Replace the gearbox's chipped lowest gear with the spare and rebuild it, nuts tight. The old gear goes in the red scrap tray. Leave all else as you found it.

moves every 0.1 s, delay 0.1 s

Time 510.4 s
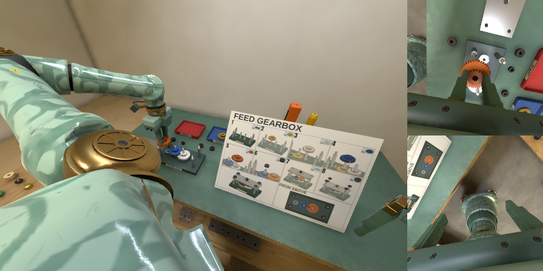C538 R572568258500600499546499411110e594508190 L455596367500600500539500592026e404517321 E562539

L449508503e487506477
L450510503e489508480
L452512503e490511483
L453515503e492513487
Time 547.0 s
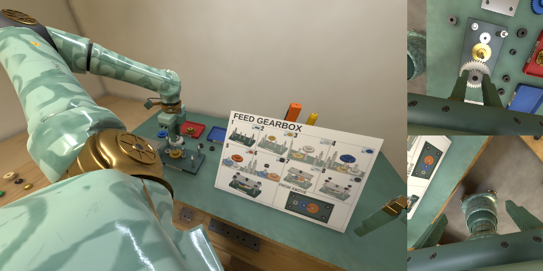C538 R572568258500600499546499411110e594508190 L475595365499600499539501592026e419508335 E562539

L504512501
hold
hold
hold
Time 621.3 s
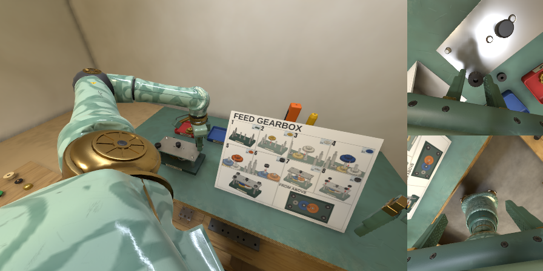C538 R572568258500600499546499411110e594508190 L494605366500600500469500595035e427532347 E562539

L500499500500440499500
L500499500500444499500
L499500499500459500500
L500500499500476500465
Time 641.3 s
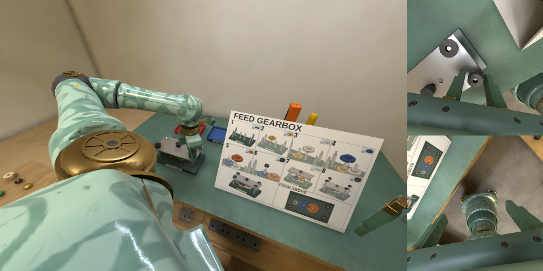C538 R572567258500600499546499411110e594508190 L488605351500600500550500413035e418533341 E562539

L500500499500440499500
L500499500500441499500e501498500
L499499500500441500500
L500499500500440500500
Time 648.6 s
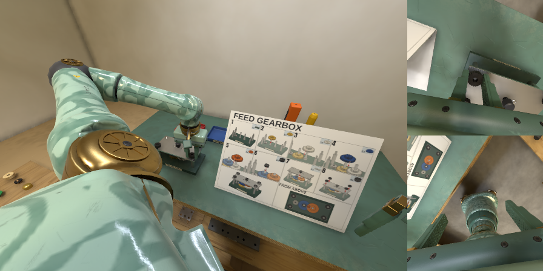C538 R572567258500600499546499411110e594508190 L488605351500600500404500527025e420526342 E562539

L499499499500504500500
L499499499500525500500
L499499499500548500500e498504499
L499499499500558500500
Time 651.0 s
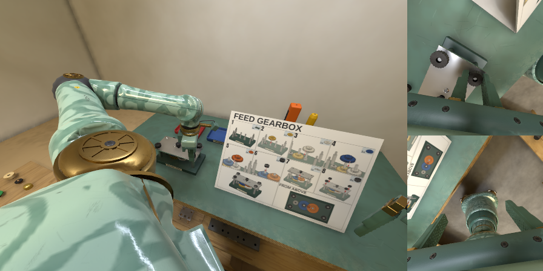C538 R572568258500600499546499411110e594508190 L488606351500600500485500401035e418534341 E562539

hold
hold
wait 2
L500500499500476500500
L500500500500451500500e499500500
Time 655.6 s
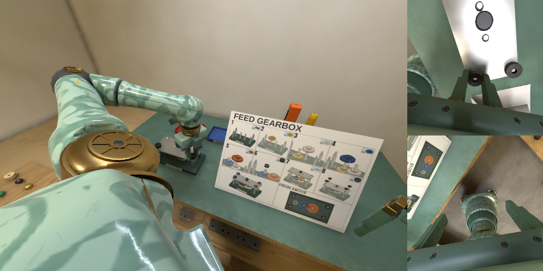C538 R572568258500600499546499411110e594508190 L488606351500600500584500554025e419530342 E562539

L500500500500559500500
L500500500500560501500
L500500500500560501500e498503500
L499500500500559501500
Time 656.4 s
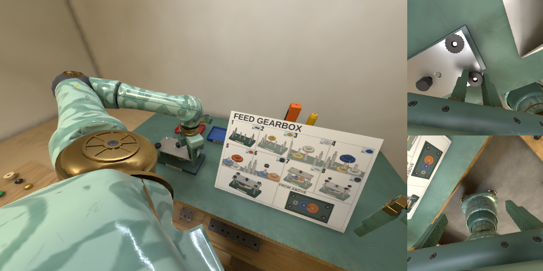C538 R572568258500600499546499411110e594508190 L488606351500600500536500407025e418533341 E562539

L500500500500536500500
L500500500500514500500
hold
hold
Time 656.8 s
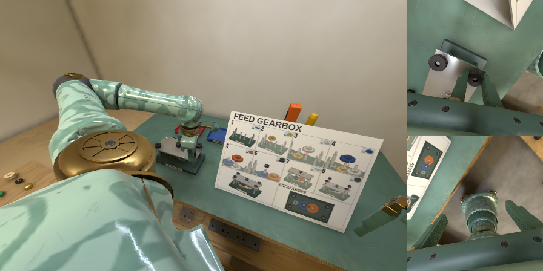C538 R572568258500600499546499411110e594508190 L488606351500600500483500401026e418534341 E562539

L500500500500501500513
hold
hold
hold
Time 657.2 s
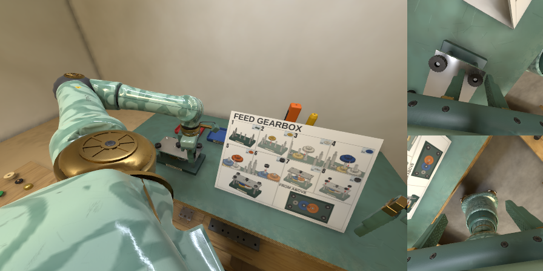C538 R572568258500600499546499411110e594508190 L488606352500600500482500402038e418534341 E562539

L499497499
L499488499
L499479502501496500500
L493479512500478500500e493499494
L486484523500458500500e491497492
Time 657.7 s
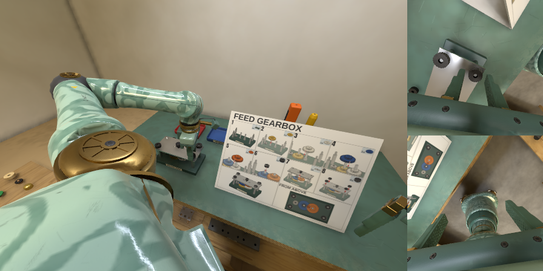C538 R572568258500600499546499411110e594508190 L488600352500600500488500401038e416533340 E562539

L480493532500448500500e492495492
L478502536500445500500e494494494
L478507537500444500500e497495497
L477510537501443500500e499496499
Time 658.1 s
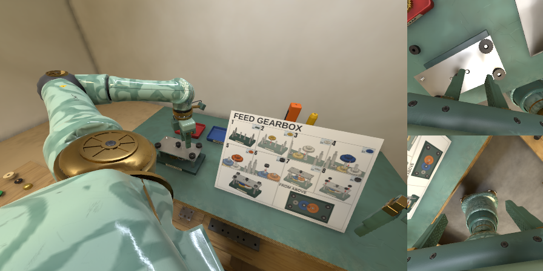C538 R572567258500600499546499411110e594508190 L480598365500600499553499415038e414531337 E562539

L477512537501443500500e504497503
L478513537501444500500e506497505
L479514536501444500500e508499507
L479516535501443500500e509503509
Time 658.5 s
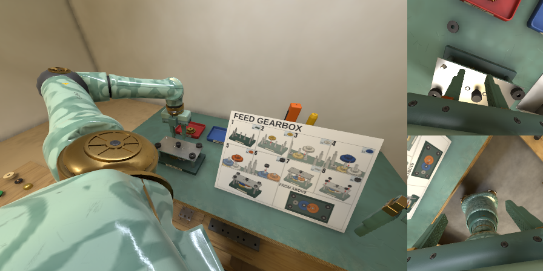C538 R572568258500600499546499411110e594508190 L471603381500600499599500485038e415529338 E562539

L479519534501444500500
L480522533501445500500
L484529528501448501500
L489526519501455501500
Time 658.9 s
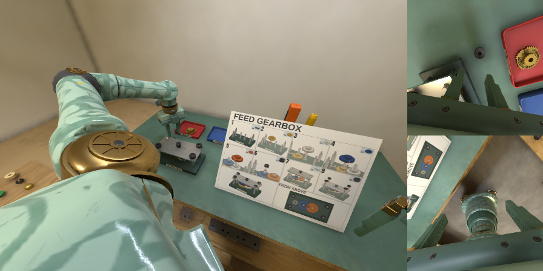C538 R572568258500600499546499411110e594509190 L462611396501600499576500565038e421531343 E562539

L494516509501473500500
hold
hold
hold
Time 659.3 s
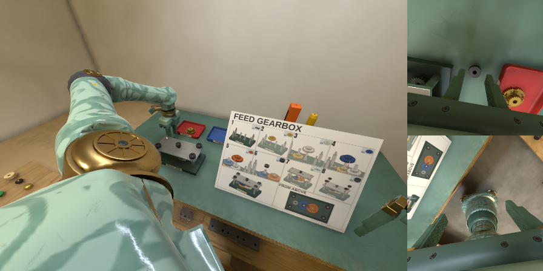C538 R572568258500600499546499411110e594508190 L459618401500600500542500591038e424533346 E562539

hold
hold
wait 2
L501507499
L501515499
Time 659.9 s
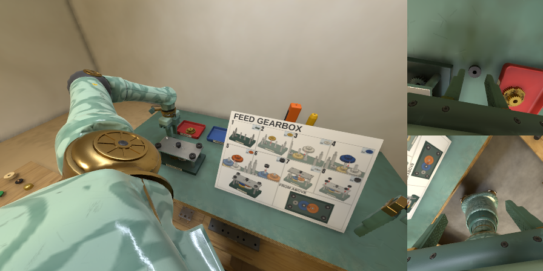C538 R572568258500600499546499411110e594508190 L460618401500600500542500591038e424533346 E562539

L501517499
L500515499
L500509499
hold
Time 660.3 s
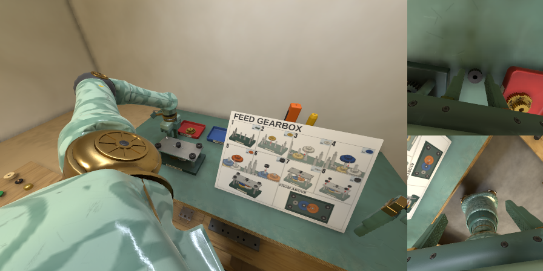C538 R572568258500600499546499411110e594508190 L460626401500600500542500591038e427535347 E562539

hold
L500499500500500500462
hold
hold
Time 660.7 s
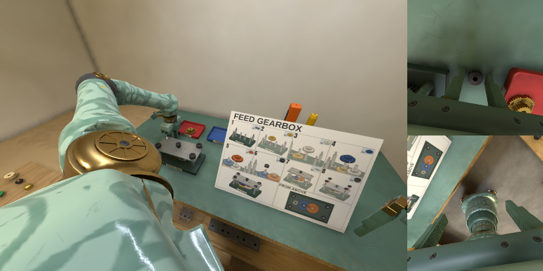C538 R572568258500600499546499411110e594508190 L460626401500600500542500591030e427535347 E562539

hold
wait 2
L500488500
L500478499500496500500
L499477499500475500500
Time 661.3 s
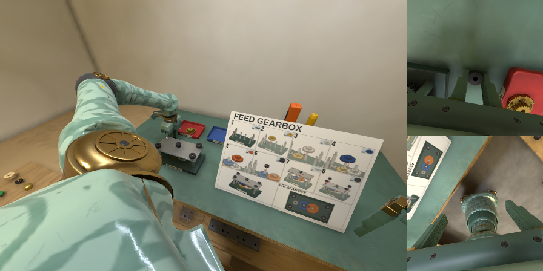C538 R572568258500600499546499411110e594508190 L460624401500600500542500591025e426534347 E562539

L499482499500454500500e494495495
L500484498500444500500e495496496
L500484497500442500500e495495496
L499484496500441500500
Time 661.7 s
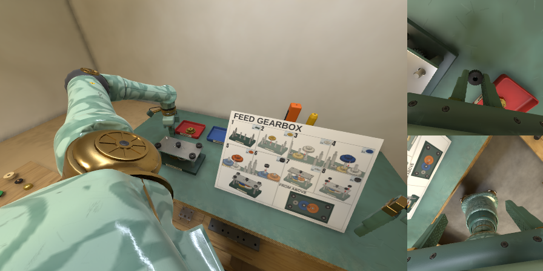C538 R572568258500600499546499411110e594508190 L460615401500600500486500599025e423531345 E562539

L500485494501441500500
L499486493500442500500
L498486492500442499500
L498487490500441499500
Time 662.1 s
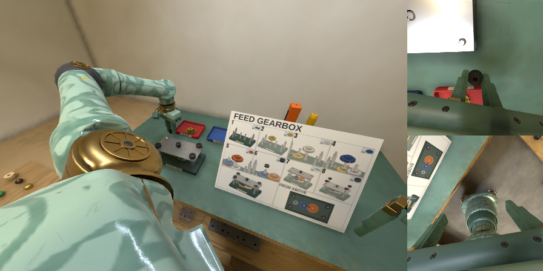C538 R572568258500600499546499411110e594508190 L460608398500600500410500543025e421525342 E562539

L498489489500441499500e495485492
L498490488500442500500e495487492
L498491487500442500500
L497492486500441500500
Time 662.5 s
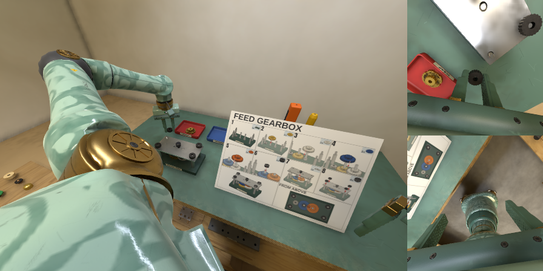C538 R572568258500600499546499411110e594508190 L459604394500600500405500468025e419520340 E562539

L497493485500441499500
L497494485501442499500e501479492
L497495485500442500500e503480493
L497496485500442500500e506478494
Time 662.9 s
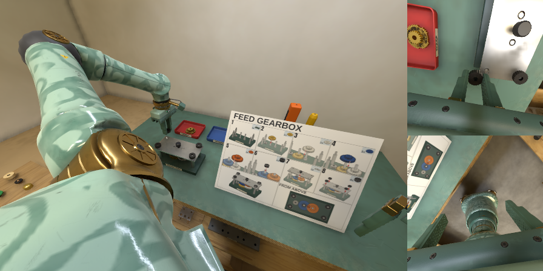C538 R572568258500600499546499411110e594508190 L457601388500600500465500406025e420511336 E562539

L497497485500446500500e514471495
L499497491500466499500e514478498
L500498497500488500500
hold
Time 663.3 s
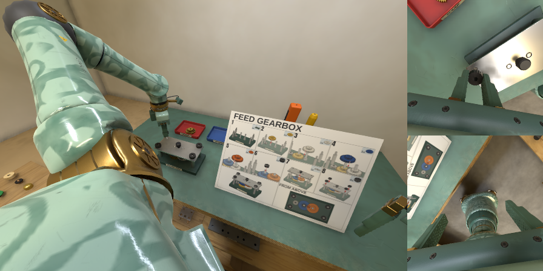C538 R572568258500600499546499411110e594508190 L456600382500600500537500407025e425501335 E562539

L499500500
hold
hold
L501503500
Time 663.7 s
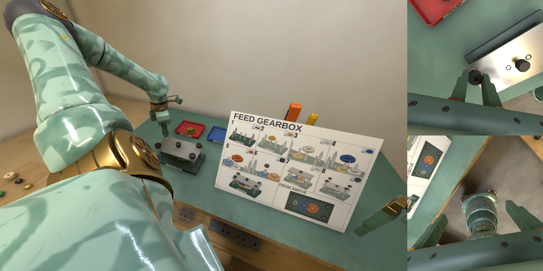C538 R572568258500600499546499411110e594508190 L456600382500600500537500407025e425501335 E562539

L502506501e505501504
L501509501e507500505
L500510500e506500505
L500507499e503501504
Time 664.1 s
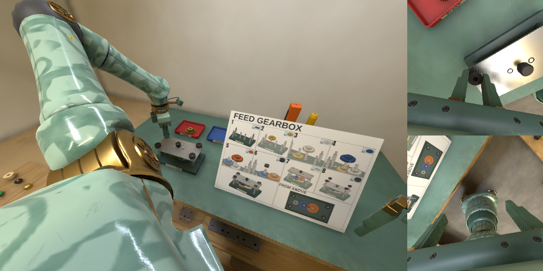C538 R572568258500600499546499411110e594508190 L457603383499600500537500407025e426501336 E562539

L500504499e501501502
hold
hold
L501501499500524500500
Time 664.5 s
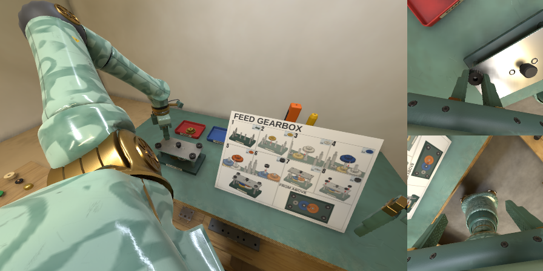C538 R572568258500600499546499411110e594508190 L457605383500600500537500407025e427501337 E562539

L501501499500548500500
L501501499500557500500
L501501499499558500500
L501501499499558500500e486517497
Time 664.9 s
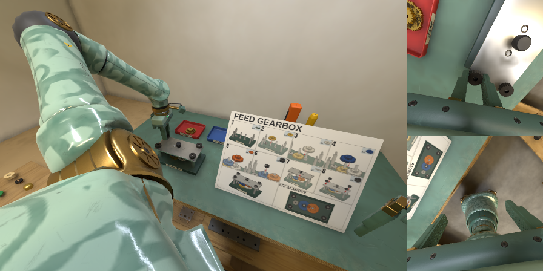C538 R572568258500600499546499411110e594508190 L457605383500600500472500404025e423505336 E562539

L501501499499558500500
L501501498499558500500
L501501498499559500500e490515498
L501501498499559501500
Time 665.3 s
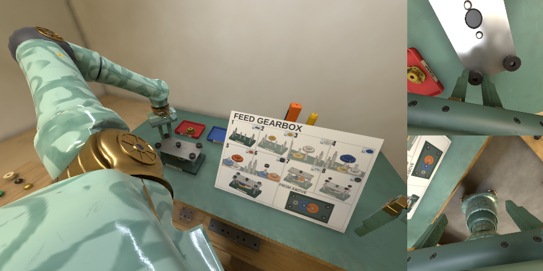C538 R572568258500600499546499411110e594508190 L457605383500600501409501459025e418511335 E562539

L501501498499558501500
L501501498499558501500e494512499
L501501498499558501500
L501501498500558501500e494514499
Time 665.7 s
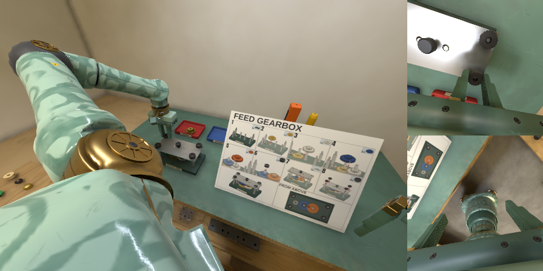C538 R572568258500600499546499411110e594508190 L457605383500600500415500552025e414517334 E562539

L500501498500559501500
L500501498500559501500
L500502498500558501500e496512499
L500502498500558501500
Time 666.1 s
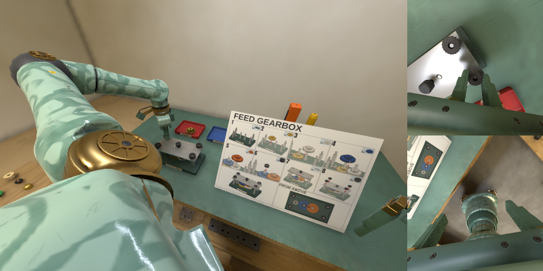C538 R572568258500600499546499411110e594508190 L457605383500600500474500597025e412521333 E562539

L500502498499558501500
L500502498499558501500e496512499
L500502498500558500500
L500502498499558500500
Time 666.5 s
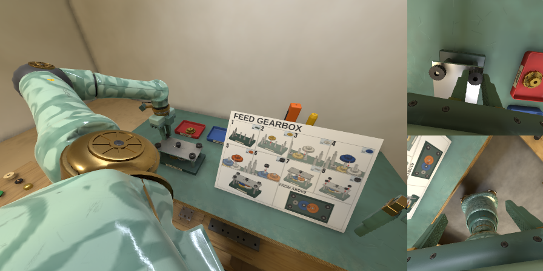C538 R572568258500600499546499411110e594508190 L457605383500600500557500582025e410526333 E562539

L500502498499559501500e497513499
L500502499500559500500
L500502499499558500500
L500502499499558501500e499510500
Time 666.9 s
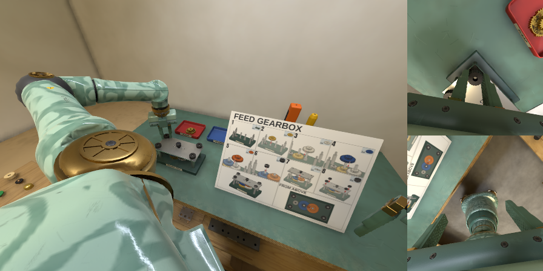C538 R572568258500600499546499411110e594508190 L457605383500600500599500510025e409530332 E562539

L500502499500558500500
L500502499500558500500e498512498
L501502499500555501500
L501502499500538500500
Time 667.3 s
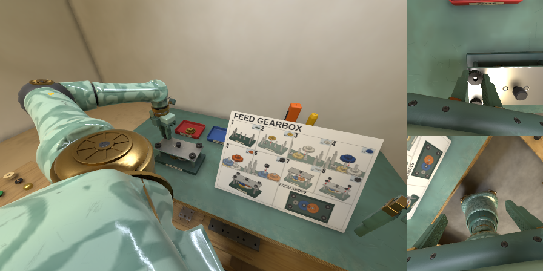C538 R572568258500600499546499411110e594508190 L457605383500600500573500432025e408534331 E562539

L501502499499520500510
L501502499499508500500
hold
hold
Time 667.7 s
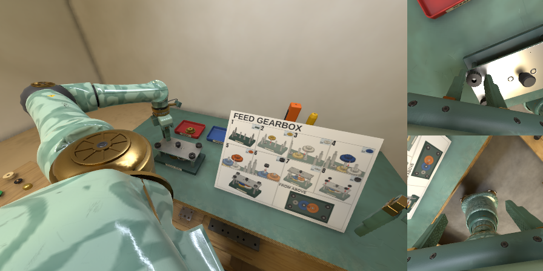C538 R572567258500600499546499411110e594508190 L457605382500600500551500414035e408535331 E562539

hold
hold
hold
L500499499500475500500e500499500
L500499499501450500500
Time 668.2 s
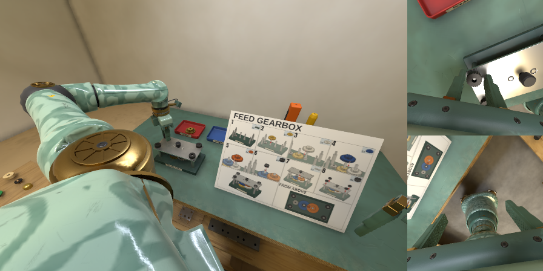C538 R572567258500600499546499411110e594508190 L457605382500600500552500414035e408535331 E562539

L500499500501441500500
L500499500500441500500e502490502
L500499500500441500500
L499500499500441500500
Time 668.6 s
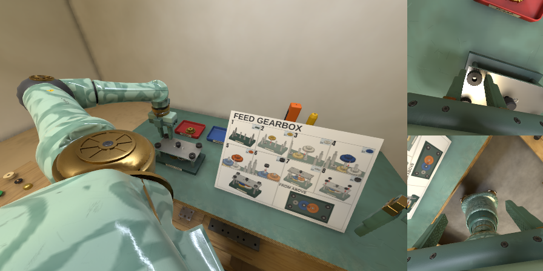C538 R572568258500600499546499411110e594508190 L457605382500600500598500478035e408532332 E562539

L500500499500440500500e502491501
L500499500501440500500
L500499500501441500500
L500499500500441500500e503491501
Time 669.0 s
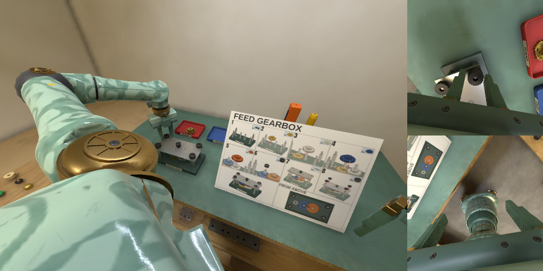C538 R572568258500600499546499411110e594508190 L457605382500600500578500563035e410528332 E562539

L500499500500440499500
L500499500500440499500
L499499500500441500500e504490502
L499499500500441500500
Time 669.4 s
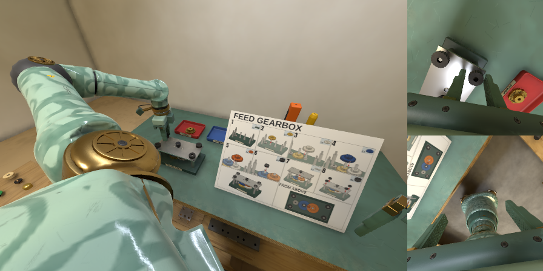C538 R572567258500600499546499411110e594508190 L457605382500600500499500600035e411522333 E562539

L500500500501440500500
L500500499501440500500e505490502
L500499499500441500500
L499499500500441499500
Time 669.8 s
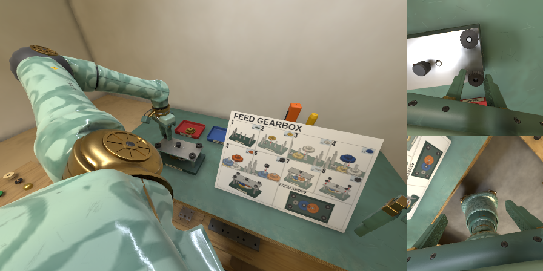C538 R572568258500600499546499411110e594508190 L457605382500600500421499561035e414518334 E562539

L499499500500441499500e507489502
L500499499500443500500
L500499499500458500500
L500499500501476500465
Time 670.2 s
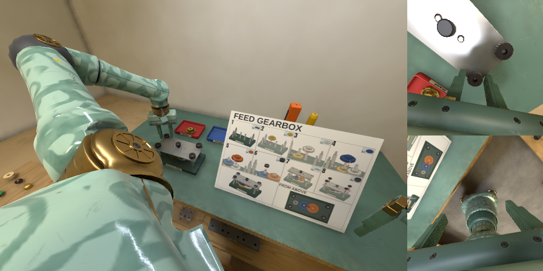C538 R572568258500600499546499411110e594508190 L457605382500600500402500478035e417513335 E562539

L500499500501490500500
hold
hold
L500500499500504500500
